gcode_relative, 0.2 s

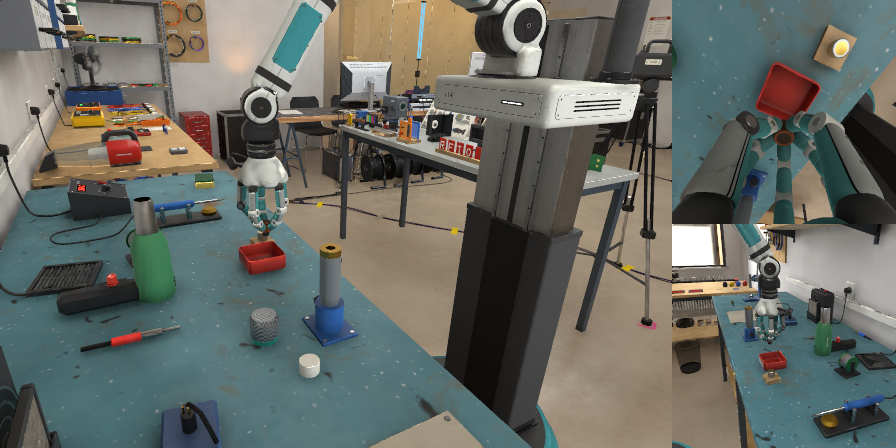R 604 -111 115, -1 1 -100, -89 46 1, 19, tips 0 -18 147, 17 -6 146, 11 14 148, -10 14 147, -17 -5 147. Camera 878 736 468, -44 -82 -37, -89 46 2

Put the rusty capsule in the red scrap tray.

G91 G1 X1.6 Y-17.1 Z-21.3 A0.0 B-0.2 C-2.5 S4.5
